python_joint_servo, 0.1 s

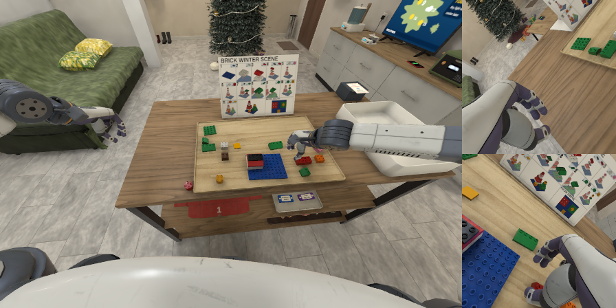R joints 104 54 -123 116 50 -48 71, 545 -213 880, 0 0 -100, 98 18 0, 41, tips 15 19 124, 23 75 125, 6 75 125, -10 40 66, -22 39 59. L joints 62 95 -59 116 84 -55 15, 469 429 990, 0 0 -100, -99 17 0, 16, tips 15 -31 124, 24 -62 126, 6 -62 125, -10 -40 66, -22 -39 60. Torso joints 659. Base. Head 5 51. Camera 125 7 1365, 62 6 -78, 9 -100 0
right.servo_j([1.818, 0.941, -2.153, 2.021, 0.867, -0.829, 1.238])
right.gripper.move(0.041)
right.move_thumb(0.015, 0.019, 0.124)
right.move_index(0.023, 0.075, 0.125)
right.move_middle(0.006, 0.075, 0.125)
right.move_ring(-0.010, 0.040, 0.066)
right.move_little(-0.022, 0.039, 0.059)
left.servo_j([1.086, 1.656, -1.035, 2.032, 1.474, -0.967, 0.265])
left.gripper.move(0.016)
left.move_thumb(0.015, -0.031, 0.124)
left.move_index(0.024, -0.062, 0.126)
left.move_middle(0.006, -0.062, 0.125)
left.move_ring(-0.010, -0.040, 0.066)
left.move_little(-0.022, -0.039, 0.060)
torso.move(0.659)
base.move(0.000, 0.000, 0.000)
head.move(0.088, 0.895)

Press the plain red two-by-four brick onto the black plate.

right.servo_j([1.823, 1.042, -2.170, 1.977, 0.921, -0.752, 1.078])
right.gripper.move(0.033)
right.move_thumb(0.016, 0.027, 0.123)
right.move_index(0.023, 0.070, 0.125)
right.move_middle(0.006, 0.071, 0.124)
right.move_ring(-0.010, 0.040, 0.065)
left.servo_j([1.088, 1.655, -1.033, 2.031, 1.475, -0.972, 0.264])
left.move_thumb(0.015, -0.032, 0.124)
left.move_middle(0.006, -0.063, 0.126)
left.move_little(-0.021, -0.039, 0.060)
